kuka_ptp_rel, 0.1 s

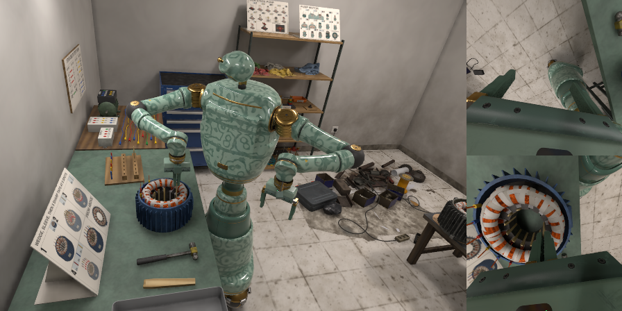R joints 85 32 -96 117 109 -101 -107, 374 -103 985, 0 0 -100, -69 73 0, 3. L joints 64 81 -64 128 119 -109 81, 338 359 1040, -1 -1 -100, 0 -100 1, 110. Torso joints 401. Base. Camera 1245 585 1772, -78 -38 -49, -49 86 11

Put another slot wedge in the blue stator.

R: PTP_REL {A1 -0.34, A2 -0.17, A3 -0.06, A4 -0.28, A5 -0.40, A6 0.15, A7 -0.12}
R: GRIP(0.0)
